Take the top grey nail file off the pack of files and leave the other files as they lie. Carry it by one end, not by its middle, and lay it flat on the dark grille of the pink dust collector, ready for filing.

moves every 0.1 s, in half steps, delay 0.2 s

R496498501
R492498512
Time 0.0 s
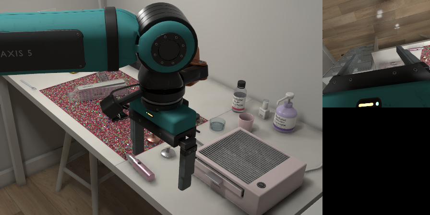C529 R501603389500600500434500576110

R484502527502502498500
R476506551
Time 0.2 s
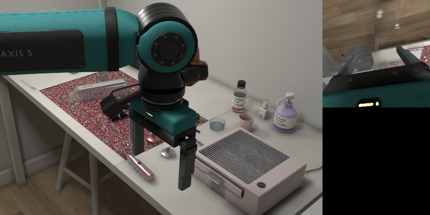C529 R501603389500600500434500576110

R466512573501504496500
R460514594503504495500
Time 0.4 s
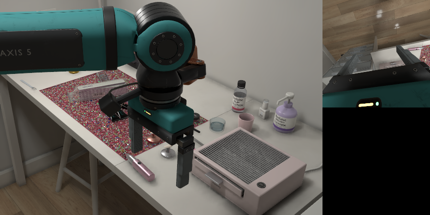C529 R499603391500600500435500576110

R452518608503506495500
R449518615505506495500
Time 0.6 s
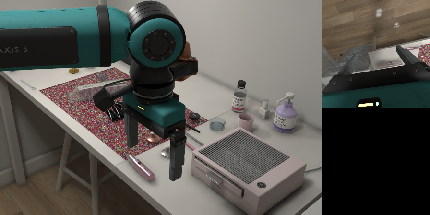C529 R497605398501600501436500577110

R448520619505506493500
R450522620505504493500
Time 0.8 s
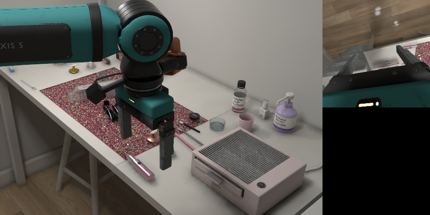C529 R492606408503600501437501578110

R450522620505504495500
R450522620505506495500
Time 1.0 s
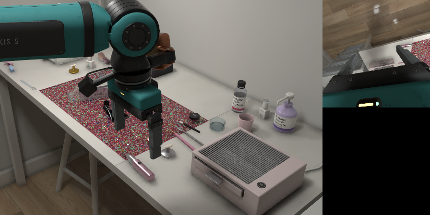C529 R488608418505600503439501579110

R450522620505506495497
R452522620505506493500
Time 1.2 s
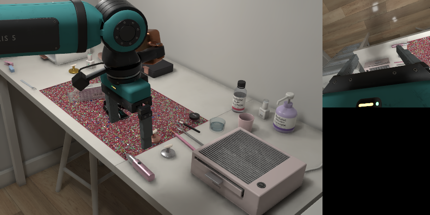C529 R484611429506600503440501580110

R452522620505504495496
R454522620505506495500
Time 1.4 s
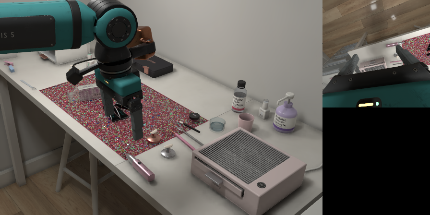C529 R480613440508600504441501581107

R454524620505506495497
R454524622505506495500
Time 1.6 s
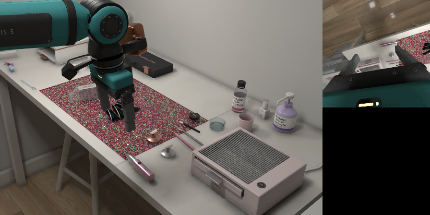C529 R476615450510599505442501582103

R454526622505504495496
R456526621505506495500
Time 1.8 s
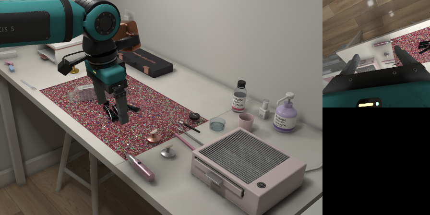C529 R472617461512599506444502583100

R456526619505506493496
R456524619505506493500
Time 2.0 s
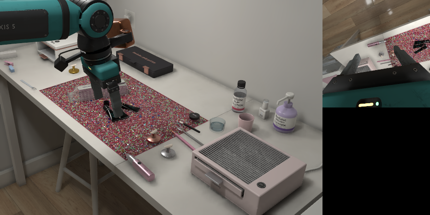C529 R468620472513599507445501584096

R458526621505504495497
R458526621505504495500
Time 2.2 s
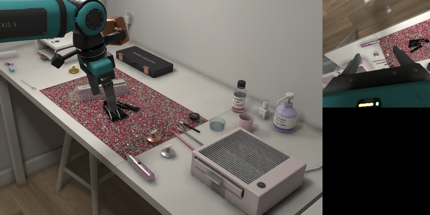C529 R464622482515599507447502585092

R460528621505506495496
R458526619505506495500
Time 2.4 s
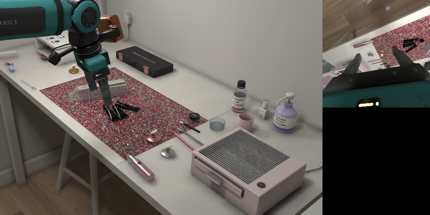C529 R460625493517598508449502586089

R460526619505506495497
R462526618505506495500
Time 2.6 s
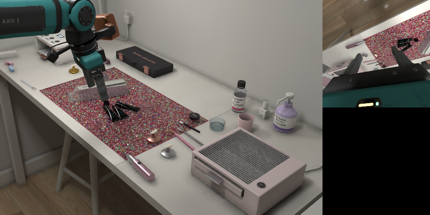C529 R456627504519598509450502587085

R462528620505506495496
R462528620505506495500
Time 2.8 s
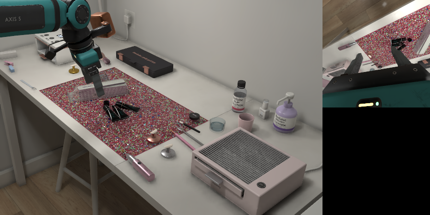C529 R453630514521597510452501588082

R462528620505504495497
R462530618505504495500
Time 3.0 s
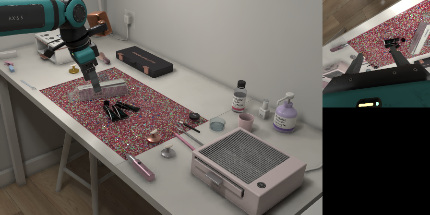C529 R450633525522597510454501589078

R464528618505504495497
R464528618503506493500
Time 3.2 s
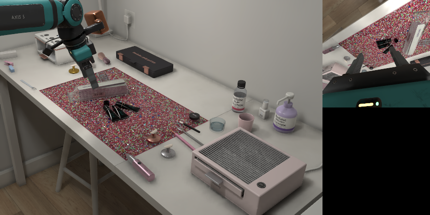C529 R446635536524596511455501589075

R464528618503506495500
R464530618503504495500
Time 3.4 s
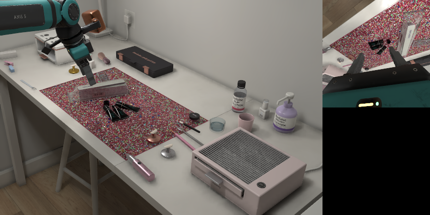C529 R443638547526596512456500590072

R467530615
R470526605
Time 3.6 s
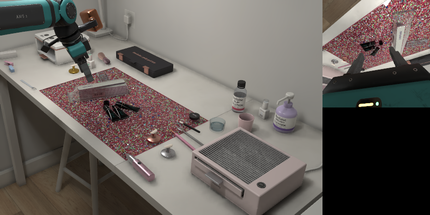C529 R440640555527595512458501591072

R475522588
R481514564
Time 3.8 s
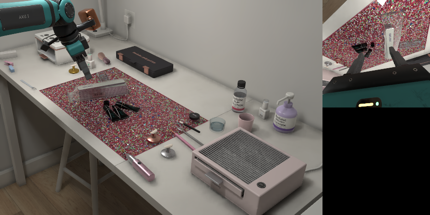C529 R437644568528595512459501591072

R487508543
R492504524
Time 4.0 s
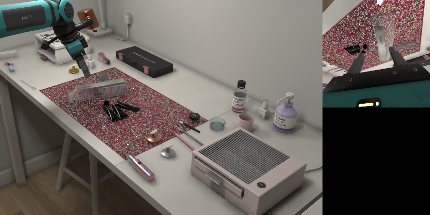C529 R434646576529595512459501591072

hold
hold
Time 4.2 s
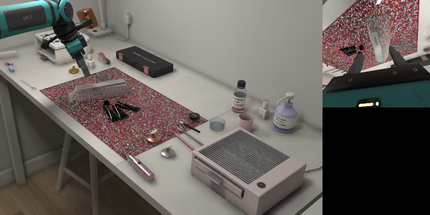C529 R433647580529595512459501591072

hold
R500496498
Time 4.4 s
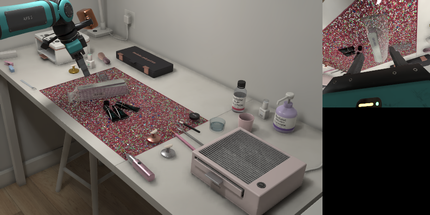C529 R433647581528595513459500591072

hold
R500494498
R499492496
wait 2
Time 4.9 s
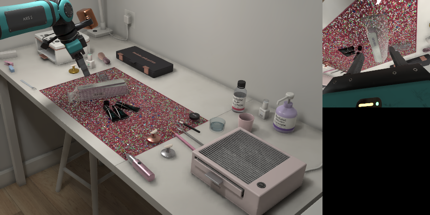C529 R433647581528595513459500591072

hold
R504498499500500500464
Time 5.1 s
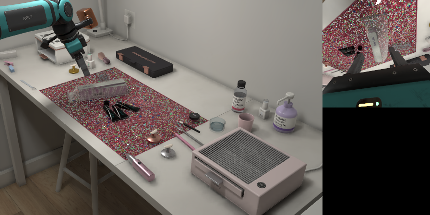C529 R433647580528595513459500591072

R519498505498500502500
R541502513497500507500
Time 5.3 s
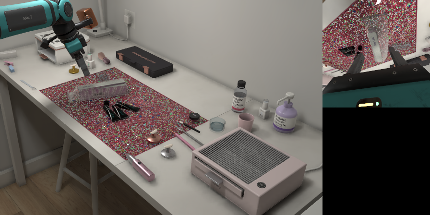C529 R433647580528595513459500591072

R567506525496500511500
R585512532494500513500
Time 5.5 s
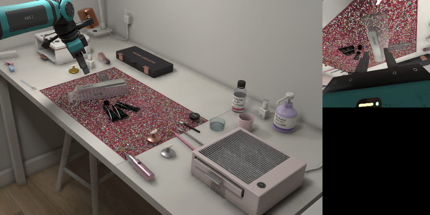C529 R435647581528595512459500591036

R598512538495500515500
R602514539493500516500
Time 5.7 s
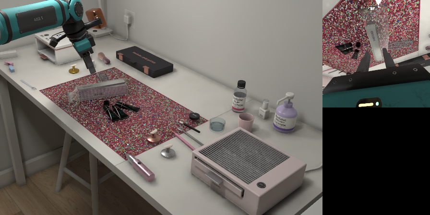C529 R441648584524596511458500591036

R602518539493500516500
R598520538495500515500
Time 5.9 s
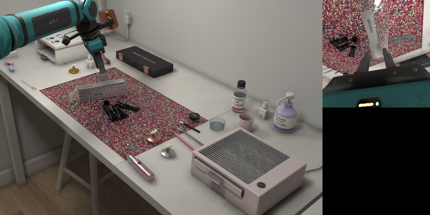C529 R450649587520598509459500591036

R589526533496500513500
R580532531496500511500
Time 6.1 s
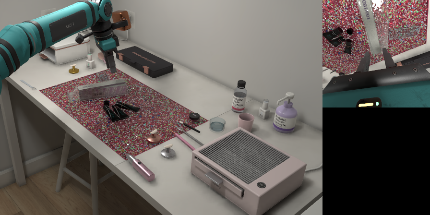C529 R459651591515599506458500591036

R563542521
R541550515497500507500
